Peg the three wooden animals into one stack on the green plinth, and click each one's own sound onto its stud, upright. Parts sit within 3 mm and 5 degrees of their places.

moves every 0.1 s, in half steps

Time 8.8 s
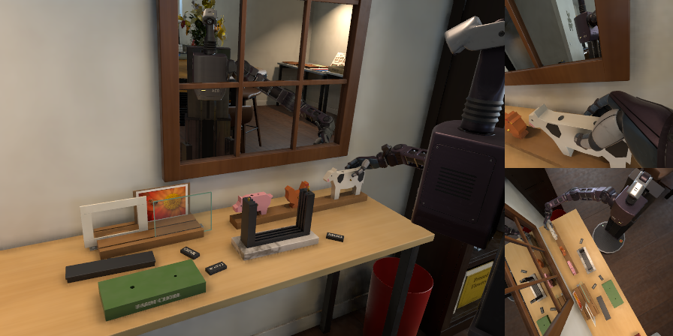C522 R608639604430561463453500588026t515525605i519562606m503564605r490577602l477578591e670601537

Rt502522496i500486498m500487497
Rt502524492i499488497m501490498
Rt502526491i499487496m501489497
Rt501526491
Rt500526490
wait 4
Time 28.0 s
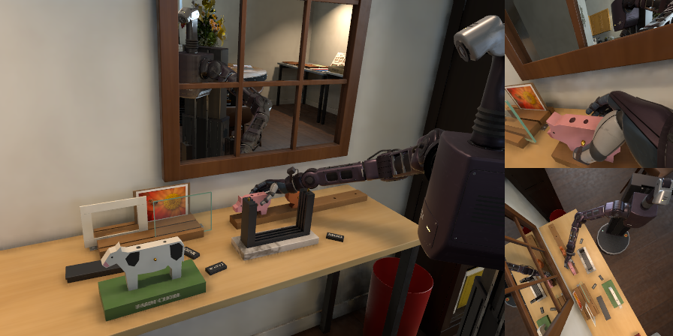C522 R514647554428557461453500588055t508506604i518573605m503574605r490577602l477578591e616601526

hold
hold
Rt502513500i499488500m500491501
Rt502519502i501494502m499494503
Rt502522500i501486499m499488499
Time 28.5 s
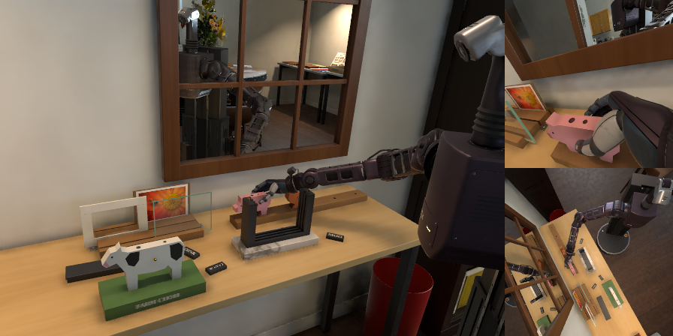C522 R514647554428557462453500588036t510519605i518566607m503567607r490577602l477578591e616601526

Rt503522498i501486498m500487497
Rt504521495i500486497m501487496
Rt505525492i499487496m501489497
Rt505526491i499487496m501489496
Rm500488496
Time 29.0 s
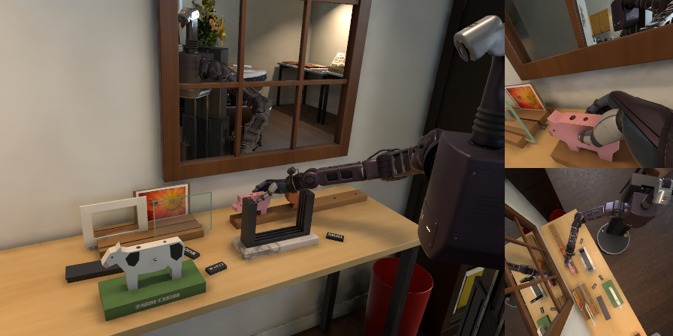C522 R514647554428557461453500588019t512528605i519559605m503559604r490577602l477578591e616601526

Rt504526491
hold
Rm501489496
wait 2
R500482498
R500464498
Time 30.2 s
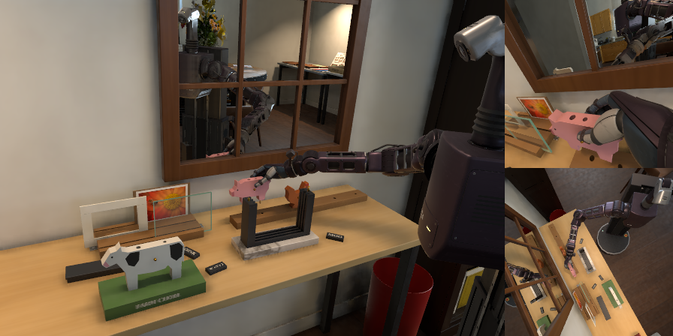C522 R511629549428557460452502588018t512528606i520559605m503559604r490577602l477578591e618598528

R451428428498496500500
R445434420498496500500
R443440416
R443446414498498500500e438520483
R441452413498496502500e432518479
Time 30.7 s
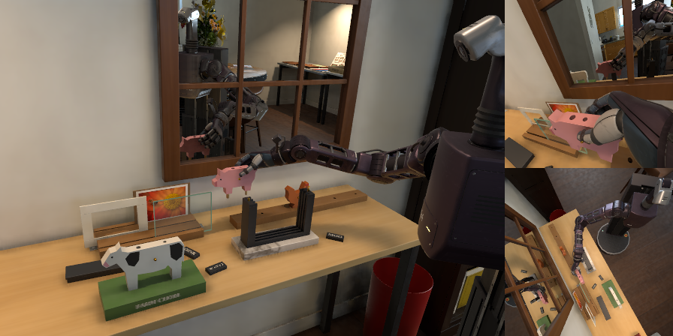C522 R497613529430557457450503587018t512528606i520559605m503558604r490577602l477578591e606603524

R441456411e426518473
R439462407e422520467
R439468407
R439472407
R439478405
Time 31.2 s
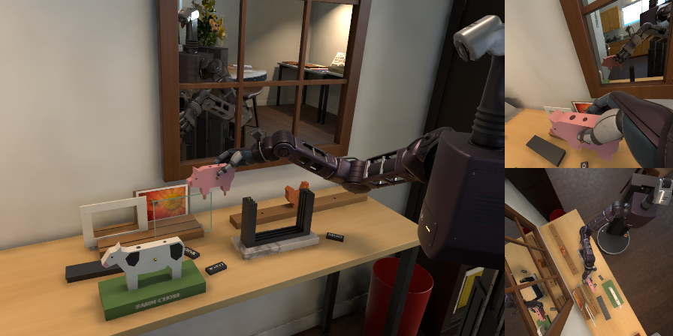C522 R481604506430556456449503586018t512528606i520559605m503558604r490577602l477578591e585608515

R441484405500500502500
R439490403
R441494401500500502500e431502437
R441502403502500502500e437498435
R443508402502500504500e443500430
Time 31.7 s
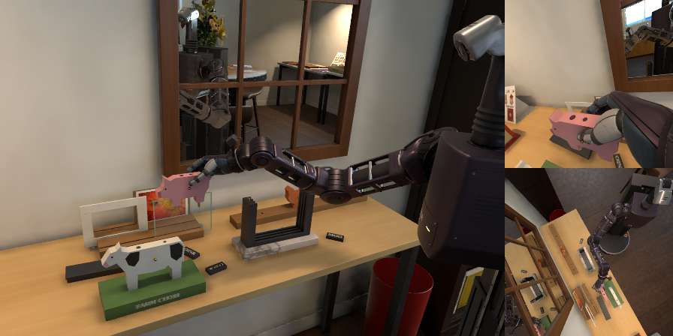C522 R465602481429556456449503586018t512528606i520559605m503558604r490577602l477578591e566609498

R445514402502502504500e447500424
R449518404e453498424
R455520414502502502500e461496430
R463520426
R474514446500502502500
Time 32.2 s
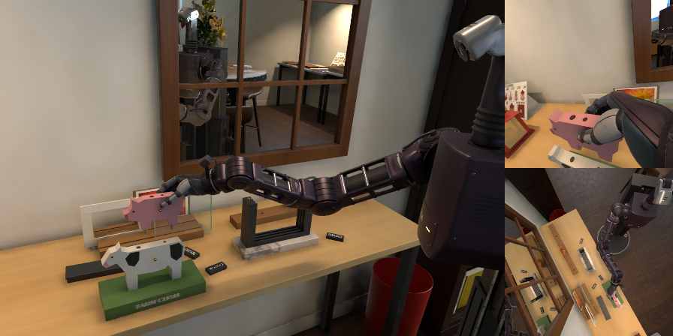C522 R452607458428555458450500587018t512528606i520559605m503558604r490577602l477578591e555608479

R482510460
R490506478
R498502490502500502500
R502498498
R504498500500500500500
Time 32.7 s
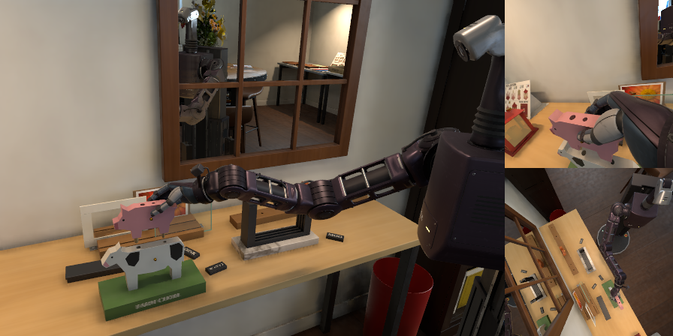C522 R449609453427554459450499587018t512528606i520559605m503558604r490577602l477578591e553608474

hold
R502498498
R502502498502498500500
R504508498506496500500
R506512498506496498500
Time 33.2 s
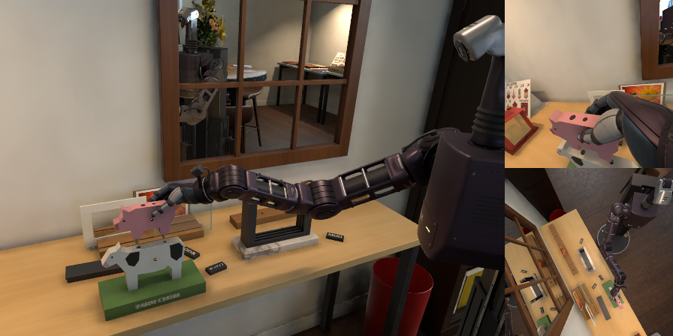C522 R449610453428555459449498586018t512528606i520559605m503558604r490577602l477578591e553608475

R504510498
R502508498502498500500
R502508496
R502510498
R502510498
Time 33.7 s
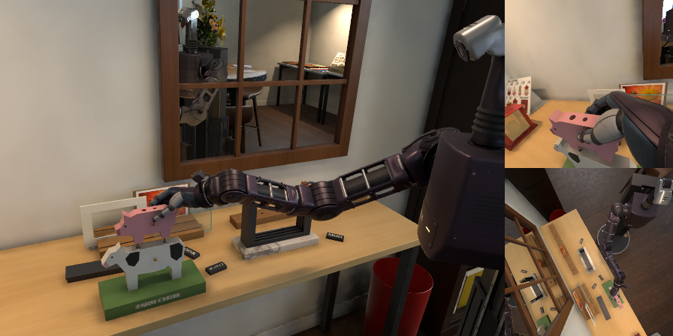C522 R450613453429557458448497585018t512528606i520559605m503558604r490577602l477578591e554609475

R502510498
R502512496
R502514496
R502514498
R502512498
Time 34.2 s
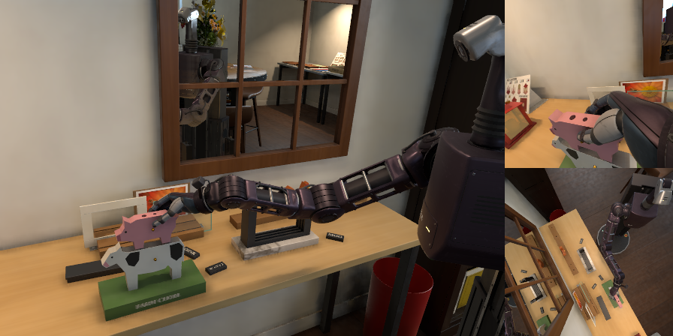C522 R449616453429556458448497585018t512528606i520559605m503558604r490577602l477578591e555610474

hold
hold
R502500498t500509497i500504500m500504500
Rt497484499i500512500m500509500
Rt496479499i500514500
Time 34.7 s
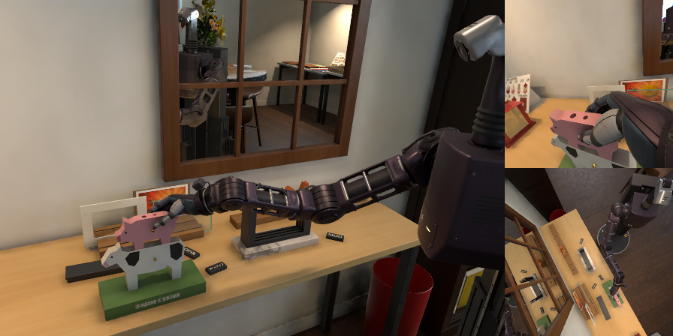C522 R450617453429556458448497585029t512524606i520567606m503564604r490577602l477578591e555611474

Rt497473499i500514500m501509500
Rt497480498i499507500m500510500
Rt498491498i499501499m500507500
Rt499500499i498497500m500503501
Rt500504500m500499501
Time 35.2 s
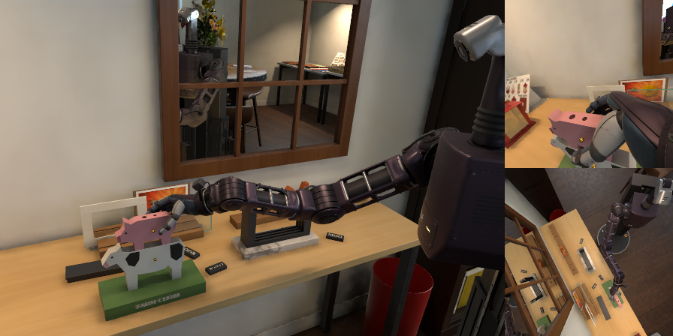C522 R450617453429556458448497585059t508502604i518574605m504574605r490577602l477578591e555611474

Rt500504500
hold
Rt500502500
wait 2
R514476504
R526454512e506496530
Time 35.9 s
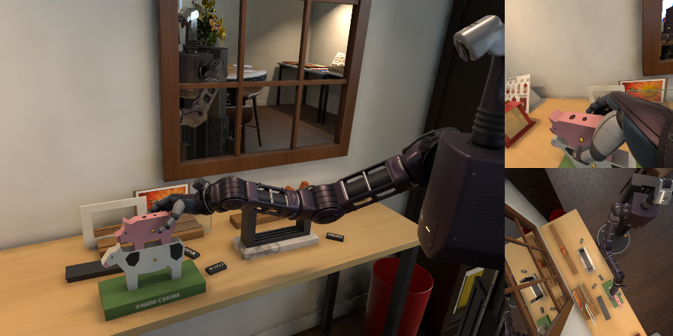C522 R450616454429557459448497585055t508506604i518573606m504573605r490577602l477578591e555611475

R542444528e514496546
R556444546498500498500e525500558
R567456561e539506568
R573470573498500498500e549508574
R575482581e559508577
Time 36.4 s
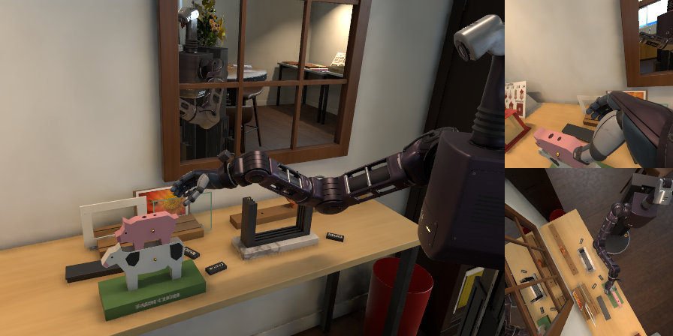C522 R465604467429557458448499586055t508506604i518573606m504573605r490577602l477578591e563612491

R575488581
R575492581498500498500
R575496581
R575500585500500498500
R573502585500500498500e587482569
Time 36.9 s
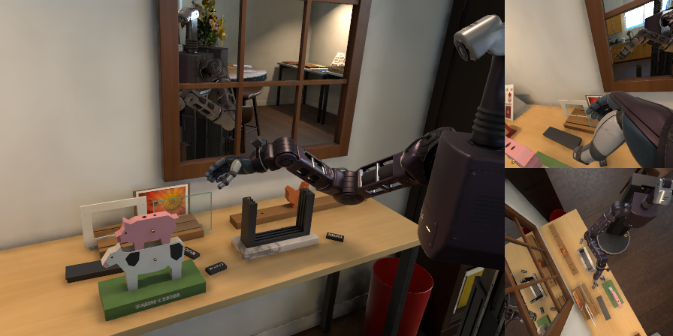C522 R484603489430557458449500586055t508506604i518573606m504573605r490577602l477578591e582613509

R573504583
R573506583498500498500
R573508583500500496500
R571510583
R571512581500500498500
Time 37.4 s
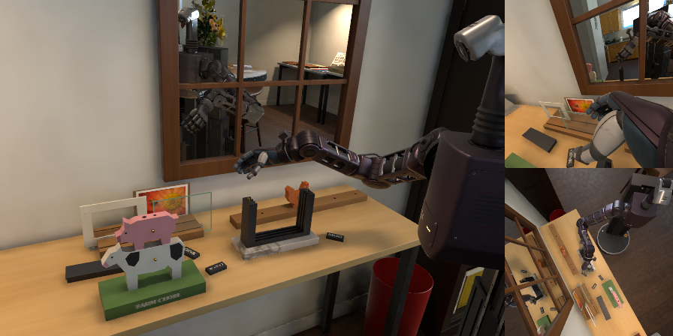C522 R503605512431558458449502586055t508506604i518573606m504573605r490577602l477578591e607605523

R571514581e602436535
R573516583500502498500
R571516579
R571520579502502496500
R571524579
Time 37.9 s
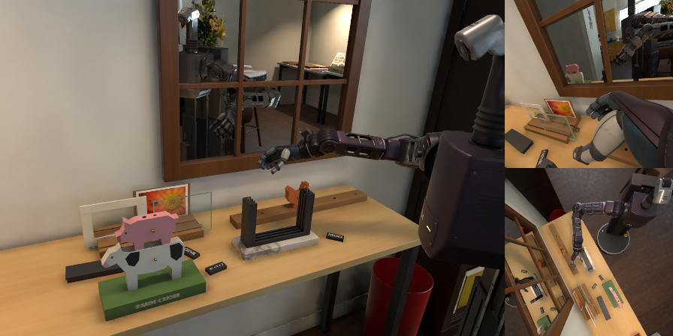C522 R521609533431559458449502586055t508506604i518573606m504573605r490577602l477578591e631590529

R571526581
R571530579502502498500
R573532577502504498500
R573534575504504498500
R573536575
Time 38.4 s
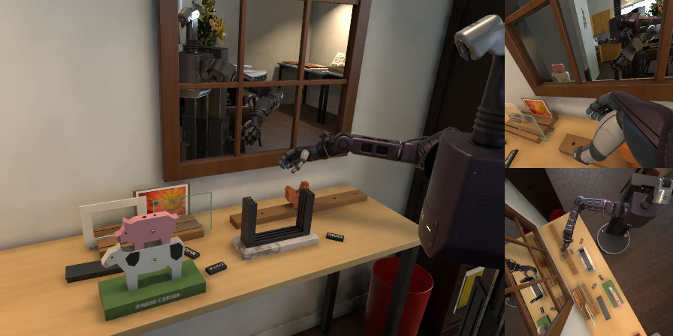C522 R538616553431560460451502587055t508506604i518573606m504573605r490577602l477578591e643591525

R571538573504502498500
R569538571
R567538567504502498500
R557532558
R546526548502502498500
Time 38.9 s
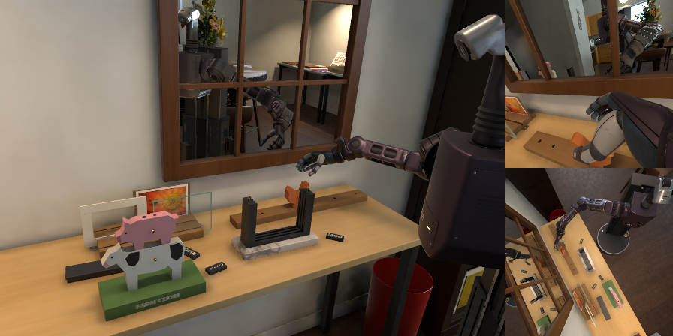C522 R558626573431562463452500588055t508506604i518573606m504573605r490577602l477578591e645598521

R534518536
R524512524
R512506512
hold
hold
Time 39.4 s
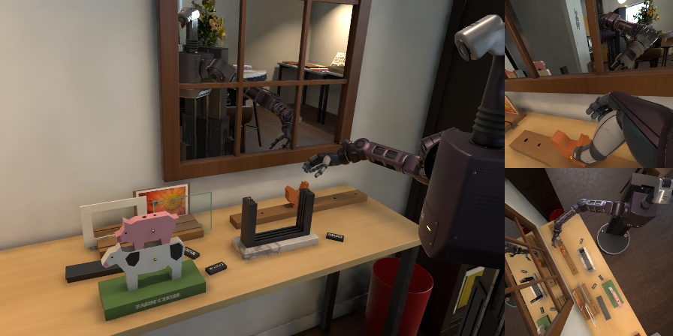C522 R563629580431563463453500588055t508506604i518573606m504573605r490577602l477578591e643600520

hold
hold
hold
R496500498
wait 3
R490522494
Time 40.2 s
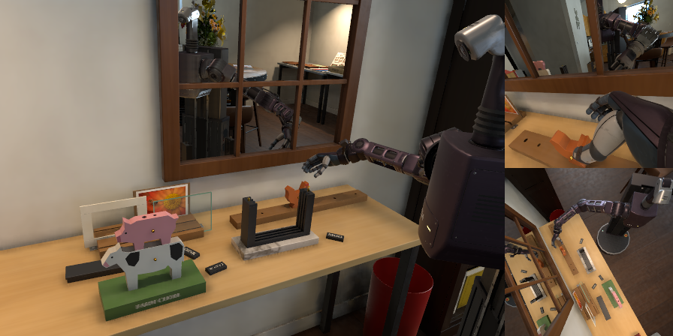C522 R563630580431563463453500588055t508506604i518573606m504573605r490577602l477578591e643600521

R482544490502500500500
R476558488
R476558486
R478556486
R480552488
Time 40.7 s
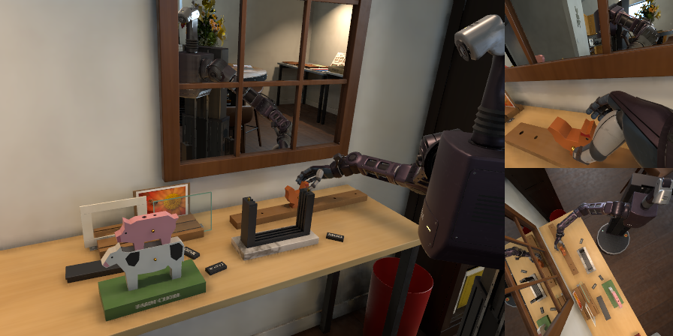C522 R558643577431563464453499588055t508506604i518573606m504573605r490577602l477578591e637608518

R484542490
R486530492
R492516494
hold
hold
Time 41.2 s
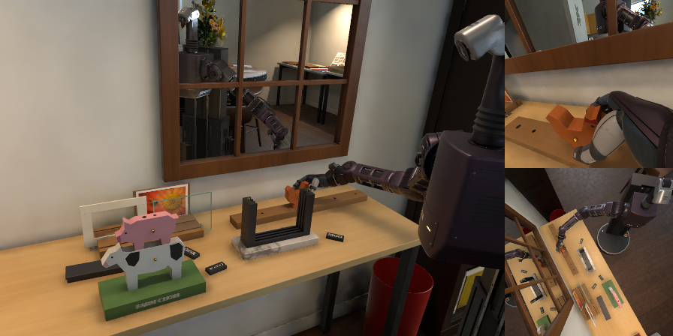C522 R555650576431563464453499588055t508506604i518573606m504573605r490577602l477578591e633611517

hold
R500498498
Rt501507500i500494500m500494500
Rt503519500i500489500m499491501
Rt502522500i501488500m499489499
Rt502520499i501487498m500488497
Rt503520497i500487498m500488497
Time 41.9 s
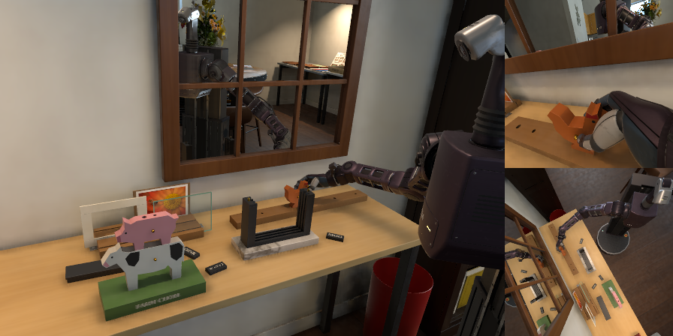C522 R555650576431563464453499588022t511526604i519561605m503561605r490577602l477578591e633611517

Rt504521495i500488497m500489497
Rt505525492i500488497m500490497
Rt504526491i500487496m501489496
hold
Rt503526491
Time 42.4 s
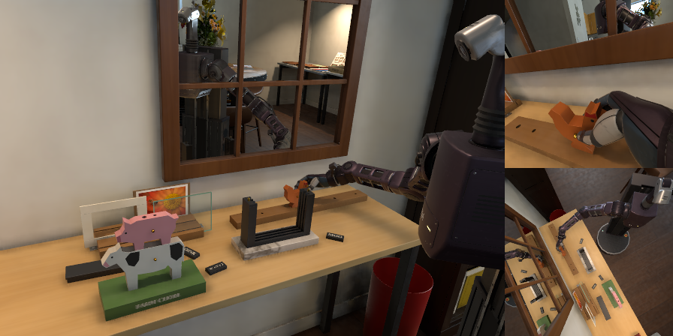C522 R555650576431563464453500588019t512527606i520559605m503558604r490577602l477578591e633611517

hold
hold
hold
R498484498
R498466498
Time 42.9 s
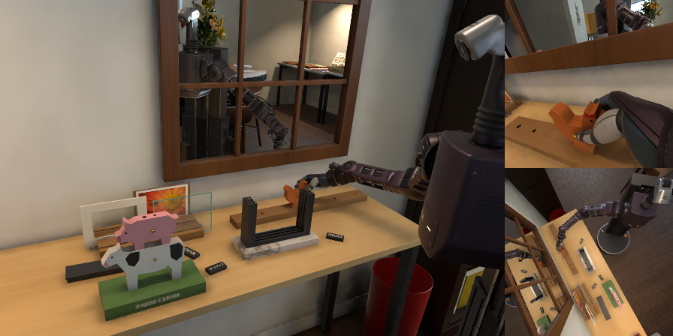C522 R555649576431563464453500588019t513527606i520559605m503558604r490577602l477578591e634611517

R496448496500500500500e524468516
R490440490
R470434474498496500500
R448434456
R432436445498496500500
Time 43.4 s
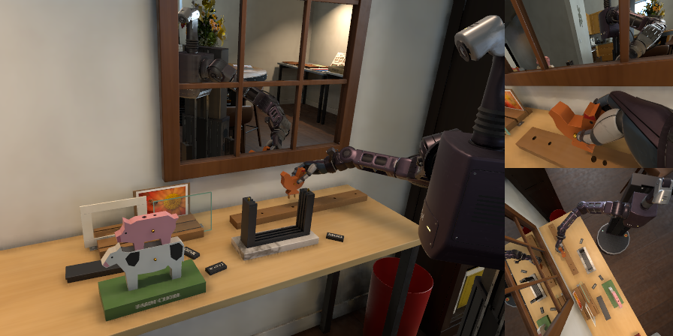C522 R549634571432563462452501588018t513527606i520559605m503558604r490577602l477578591e639601522

R425442439498496500500
R421448437498496502500
R421452435
R419452433498498502500
R419454431498498500500
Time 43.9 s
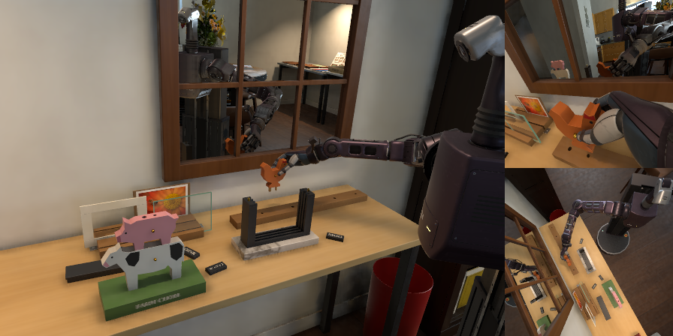C522 R529621555433562460449501586018t513527606i520559605m503558604r490577602l477578591e633588529

R419454431498498500500
R421456431
R423458431
R421460427498500502500
R421460427
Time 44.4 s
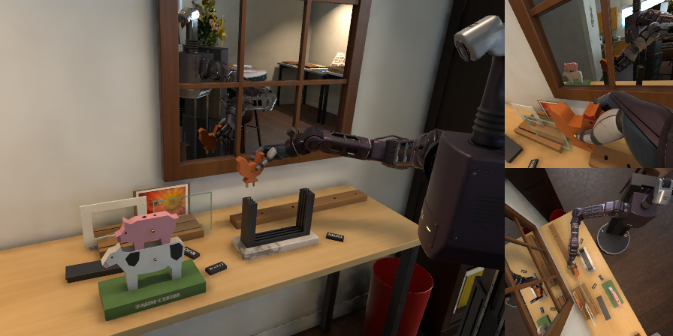C522 R509610537433562458449502586018t512527606i520559605m503558604r490577602l477578591e617594529

R421460427500498502500
R423460423
R425462423
R427462421
R427464419
